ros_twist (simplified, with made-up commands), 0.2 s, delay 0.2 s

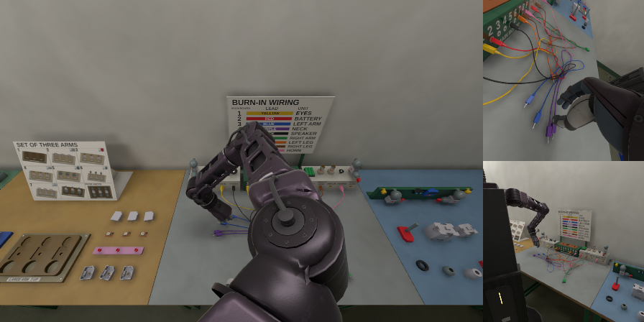R 333 -335 111, 17 -3 -99, -97 -18 -16, 19, tips 13 23 105, 20 55 106, 6 55 106, -8 34 56, -18 33 50. Base. Head -60 46. Camera 91 -73 794, 35 -60 -72, -87 -50 0

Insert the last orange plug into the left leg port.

twist: {linear: {x: -0.041, y: -0.024, z: -0.001}, angular: {x: 0.00, y: 0.04, z: -1.23}}
gripper: {position: 0.019}
thumb: {thumb_x: 0.000, thumb_y: 0.000, thumb_z: 0.000}
index: {index_x: 0.000, index_y: 0.000, index_z: 0.000}
middle: {middle_x: 0.000, middle_y: 0.000, middle_z: 0.000}
ring: {ring_x: 0.000, ring_y: 0.000, ring_z: 0.000}
little: {little_x: 0.000, little_y: 0.000, little_z: 0.000}
cmd_vel: {linear: {x: 0.000, y: 0.000}, angular: {z: 0.00}}
head: {pan: 0.00, tilt: 0.00}
